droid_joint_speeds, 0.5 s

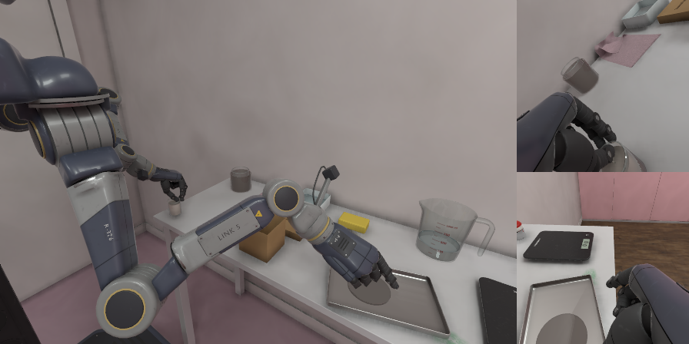R joints 96 35 -51 95 5 -72 79, 363 -665 126, 55 -15 -82, -26 -97 0, 71, tips 15 -12 123, 15 106 124, 6 44 74, -10 40 66, -22 39 59. L joints 14 85 -125 115 16 -70 111, 405 -16 64, 18 -7 -98, -92 33 -19, 0, tips 15 -39 123, 24 -54 127, 6 -54 126, -10 -40 66, -21 -39 59. Torso joints 527. Camera -81 -713 499, 76 53 -38, 57 -82 0

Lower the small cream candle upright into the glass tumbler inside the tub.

[0.01, -0.01, 0.00, 0.01, 0.00, 0.00, -0.01, 0.26, 0.000, 0.000, 0.000, 0.000, 0.000, 0.000, 0.000, 0.000, 0.000, 0.000, 0.000, 0.000, 0.000, 0.000, 0.000, 0.04, 0.21, 0.19, 0.16, 0.26, -0.05, -0.10, 1.00, 0.014, -0.096, -0.057, -0.010, 0.037, -0.026, -0.004, 0.036, -0.028, 0.000, 0.000, -0.009, 0.001, 0.000, -0.006, 0.001]
